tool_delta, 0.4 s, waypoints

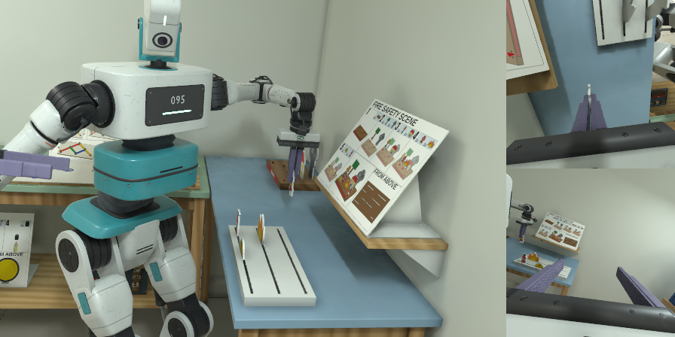R -336 295 855, 99 7 12, 14 -21 -97, 128. L 175 497 1541, -2 100 10, -99 0 -14, 5. Base. Camera 639, 3 29 96, 100 -9 0

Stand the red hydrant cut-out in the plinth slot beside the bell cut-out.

R500500500500500500500 L354473507501496500496 B500500500
